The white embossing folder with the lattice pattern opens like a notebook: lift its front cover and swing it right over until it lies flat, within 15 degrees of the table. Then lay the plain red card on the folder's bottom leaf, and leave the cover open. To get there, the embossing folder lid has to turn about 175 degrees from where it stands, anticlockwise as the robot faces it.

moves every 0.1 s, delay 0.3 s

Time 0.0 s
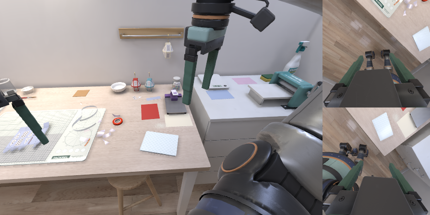C537 R521547324499600500566500575080e586508303 L429561290500600500566500575080e407514223

hold
R500500501
R500502504500503501500
R500506509500506503500
R500510515500509505500
R500515521499513506500e507516510
R499519526499517506500e508520513
R498524529498519507500e507524514
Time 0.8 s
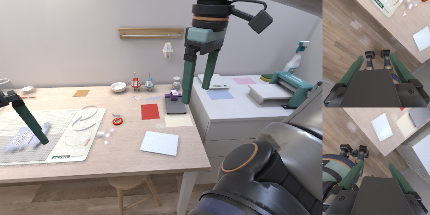C537 R521548326497600500570502572080e586510304 L429561290500600500566500575080e407514223

R497530532497521508500e507528515
R495536533497522507500e506531517
R491540531497522506500e502531519
R487544529497521506500e499533520
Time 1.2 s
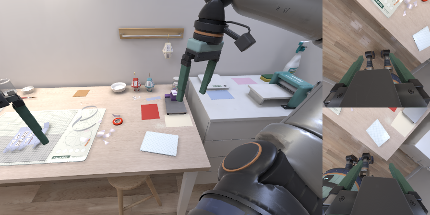C537 R521556337488599500584511553080e590518309 L429561290500600500566500575080e407514223

R483547526497520505500e496535521
R480548522497518504500e492534521
R477548517497516503500e488528520
R474546512497514502500e486527520
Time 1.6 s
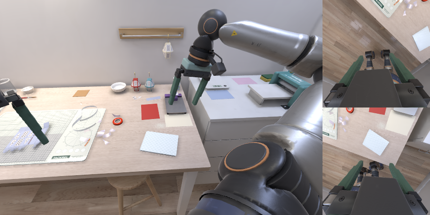C537 R517574351478597500595522522080e591533318 L429561290500600500566500575080e407514223

R473544508498512501500e484525519
R473539505499510501500
R474534502500508501500
R476528500501506501500
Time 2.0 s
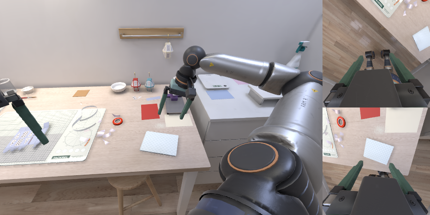C537 R507596359474596500596526497080e586546327 L429561290500600500566500575080e407514223

R480523498501504500500e486510510 Le500500501
R485517498501503500500
R488510499
R494508498500501500500
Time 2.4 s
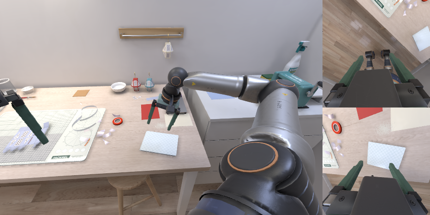C537 R495611360473596503595527485080e578555333 L429560290500600500566500575080e407514223

R498503499
hold
hold
hold
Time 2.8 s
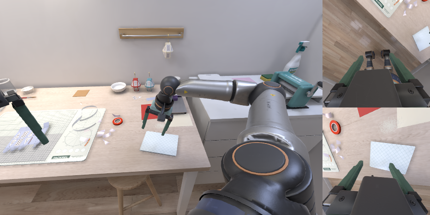C537 R490617360473596505594527482080e574557336 L429561290500600500566500575080e407514223

R501515501 L499502505502499499460
R501529502 L498505510505498497460
R500531501 L497508514507497496460
R500525501 L497509516508497495460
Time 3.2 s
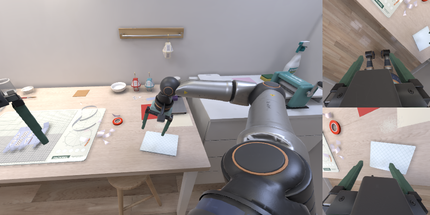C537 R490619360473596505594527482080e574557336 L429561291501600501566498575074e407515224

R500518501 L496510520509497494460
R501512500 L496512523510496494460
R507505501 L495513524511495494462
R515503502 L495512523512495493500
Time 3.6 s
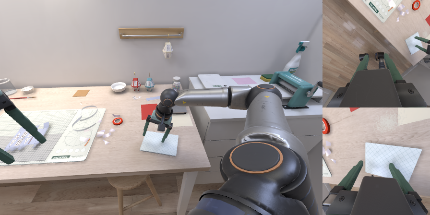C537 R490630360473596505595527482080e574559336 L428564297507599511563487577043e405517223

R519503503 L495512523512496493500
R517503503 L496511524511496493500e492513497
R510501502 L495511524511495494500
R503499500 L495512524511495494500
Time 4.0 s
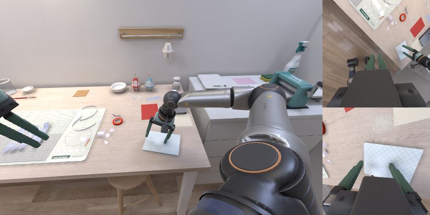C537 R494631361473596506594527482080e575559336 L426570307515595529555468577007e400524222

R500492499 L495511523511496493500
R498485503 L495510523512496493500
R491484521 L495510522512495493500
R482487539501499501500 L495511523511495494500
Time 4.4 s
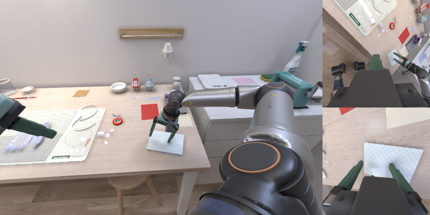C537 R497631361474596505595527482080e578556334 L424575318522587545546450574000e397531221

R477491551507496501500 L494511524511496494500
R474494559514493501500 L494511523511496493500
R473495561518492502500e470511513 L494512522511496493500
R473496561519491503500e471508511 L495514521510496494500
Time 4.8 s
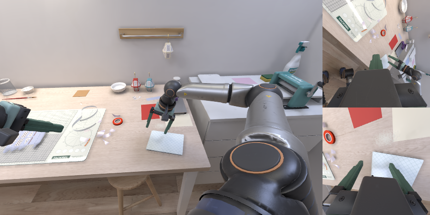C537 R492625373472596506594528484080e574559336 L422579328526575560535434567000e394539221

R473495562520490503500 L496516518508496496500
R474495560520491502500 L497516514506497497500e501515504
R475495557519492502500 L498515509504499498500e501510503
R478496549517493502500 L498512506502499499500
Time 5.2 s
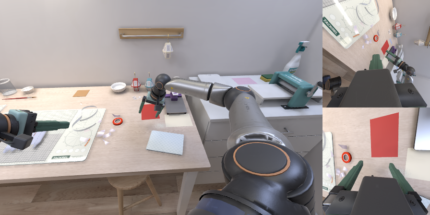C537 R481622399468591526594533504080e560564342 L419585337529562573524422557000e394549222

R487497529511496501500 L498506503501499499500
R496498510 L500501501
hold
hold
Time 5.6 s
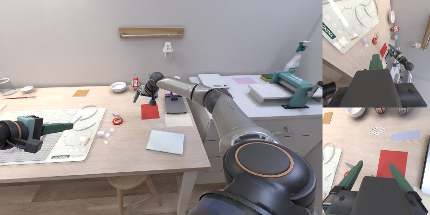C537 R471620421462582543592531523080e546568345 L418590341529558576521418554000e395554224

hold
hold
R502512500
R503524501
R501525500
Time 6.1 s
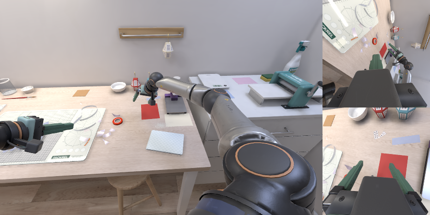C537 R471620422461581545592531524080e544568345 L418590341529557577520418554000e395554224

R500519500
R500513500
R498509498
R486506488498499500500
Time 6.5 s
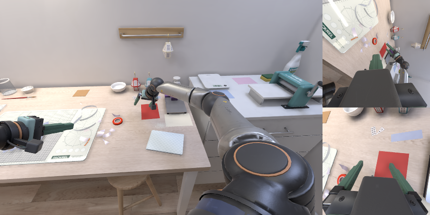C537 R471627422461581545592531524080e544571345 L418590341529557577520418554000e395554224

R471506476496499500500
R460506467495499501500
R458506466494500501500
R459506467494500501500
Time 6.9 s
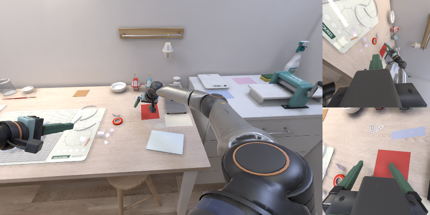C537 R470630422462581545592530524080e543572345 L418590341529557577520418554000e394554224

R464506470495500501500
R477506480496499502500
R490505491
hold
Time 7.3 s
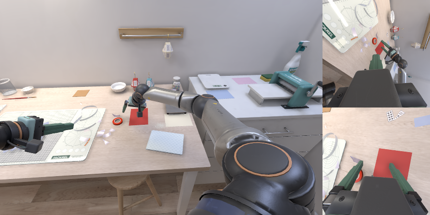C537 R454630409463583541593530522080e535573345 L418590341529557577520418554000e394554224

hold
R497503479497499502500
R500502462495499502500
R505501456495500501500
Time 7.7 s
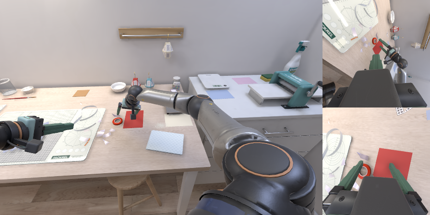C537 R449630405463584540593530522080e532573345 L418590341529557577520418554000e394554224

R506501454495501501500
R505502454496500500500
R503502454496500500500
R499501453495500500500
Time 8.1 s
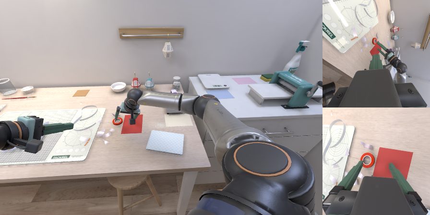C537 R450630393462585536592532521080e538573345 L418590341529557577520418554000e395554224

R497501453496500500500
R495501454496500500500
R494501455496500500500
R494501455496500500500
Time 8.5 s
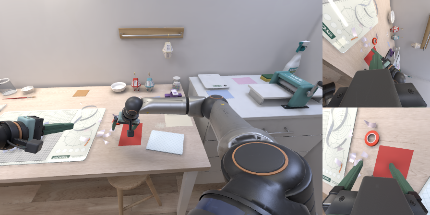C537 R451630373462587532592533519080e544574344 L418590341529557577520418554000e395554224

R494501455496500500500
R494501456496500500500e487504499
R494501457496500500500
R494500458497500500500
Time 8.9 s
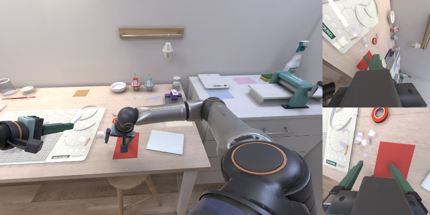C537 R448631353462588528592534517080e542576344 L418590341529557577520418554000e395554224

R495500465497500500500
R496500479
hold
R500500500
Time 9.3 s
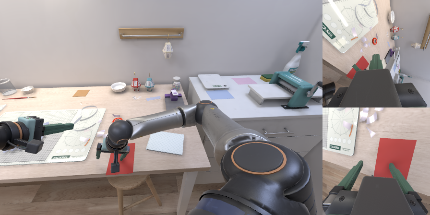C537 R446631334463590524593534516080e536579343 L418591341529557577520418554000e395554224

hold
R500499501
R500494505
R499489512
R498493522
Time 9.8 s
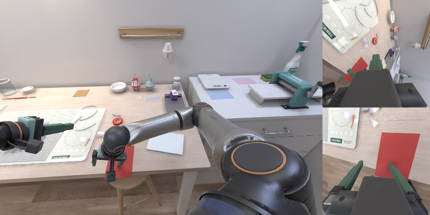C537 R445631329463590522593535515080e533580343 L418591341529557577520418554000e395554224

R498502528
R498509519
R499511507
R501508495
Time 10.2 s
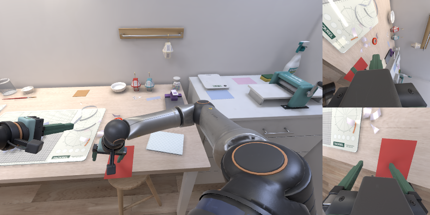C537 R444628334463590522593535515080e535578343 L418591341529557577520418554000e395554224

R501504488
R502504483
R502504481
R502504481
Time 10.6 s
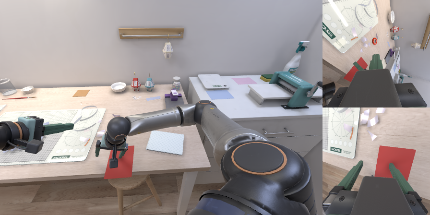C537 R444631339462590522592535515080e536578343 L418591341529557577520418554000e395554224

R501503482
R501503488
hold
R500503496
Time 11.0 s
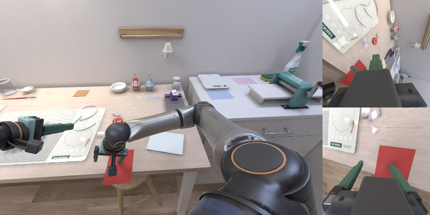C537 R445631332463590523593535516080e534579343 L418591341529557577520418554000e395555224

hold
L501501500
R501502498 L510505502
R501500499 L521509505
R502491500 L529512508
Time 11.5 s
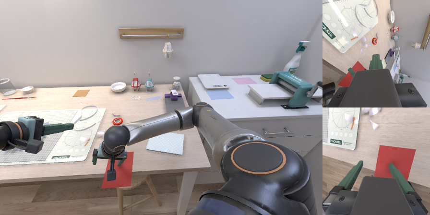C537 R445631330463590523593534516080e533580343 L418591341529557577520418554000e395554224

R504480502 L533514509
R514470506499501499500 L537515509
R527466509497502498500 L537516509
R541473514496504497500 L536516509
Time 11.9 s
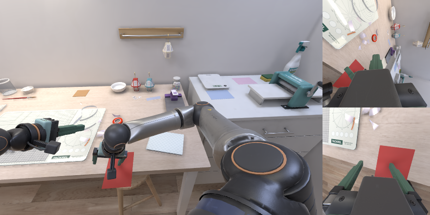C537 R445629330463590522593535515080e534579343 L428595344529557576520418554000e396554227

R549485518495506496500 L535516508e516497519
R555493521494506495500 L537516508e518498520
R556499522494506495500 L536515509e519501520
R556501522493506495500 L536516509
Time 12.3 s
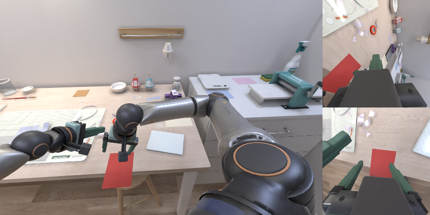C537 R459616335466592519594532509080e544571345 L444602348529557577520418554000e402554235

R556501522493506495500 L536516509500500500500
R555501523494507495500 L536516509
R555502523494507494500 L534517509
R555505522494506495500 L531520508
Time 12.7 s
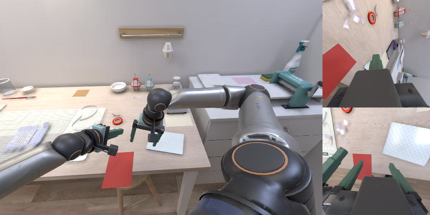C537 R484615344474596512596526497080e568561339 L460609352529558576521418554000e411554243

R552510520495505496500 L527522506e522517510
R539516516496504497500 L519519504
R526520510498503497500 L512516503
R513514505499501498500 L505510502
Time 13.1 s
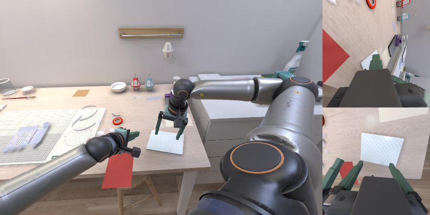C537 R508617354481598505597519486080e585550328 L474617355529558576520418554000e421563250

hold
L500499500
hold
hold
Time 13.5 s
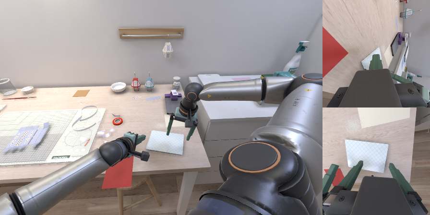C537 R518624357484599503597516482080e588546324 L479623356529558576520418554000e427568252

hold
hold
R499500500
hold
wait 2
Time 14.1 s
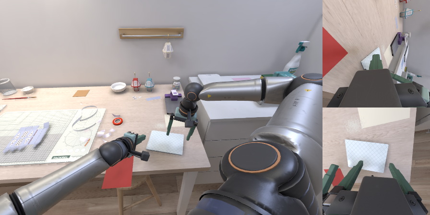C537 R518623357485599503597516482080e588546324 L479623356529558576520418554000e427568252

R498511500 L499512500
R497522501 L499523500500501500500
R498524502 L500524501
R499519501 L499518501
R499514500 L500512500
